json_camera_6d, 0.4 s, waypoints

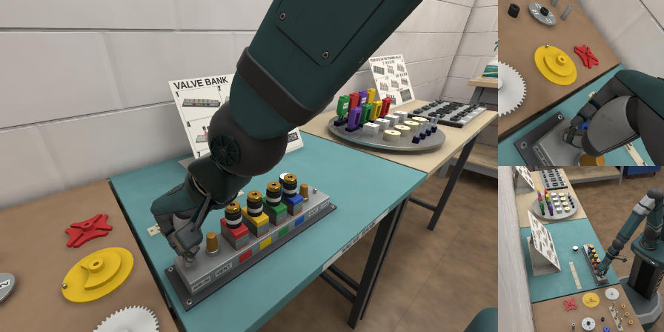R -101 132 365, 1 88 48, -84 -25 48, 7, tips 17 35 124, 16 55 125, 4 58 125. Base. Camera 360, -2 -88 -47
{"arm": {"position": [-0.101, 0.132, 0.365], "rotation": [-0.543, 0.408, -0.734, -0.840, -0.248, 0.483], "gripper": 0.007, "thumb": [0.017, 0.035, 0.124], "index": [0.016, 0.055, 0.125], "middle": [0.004, 0.058, 0.125]}, "base": [0.000, 0.000, 0.000]}

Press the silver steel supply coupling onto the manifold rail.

{"arm": {"position": [-0.100, 0.148, 0.374], "rotation": [-0.543, 0.408, -0.734, -0.840, -0.245, 0.484], "gripper": 0.000, "thumb": [0.020, 0.064, 0.110], "index": [0.019, 0.035, 0.115], "middle": [0.005, 0.046, 0.120]}, "base": [0.000, 0.000, 0.000]}
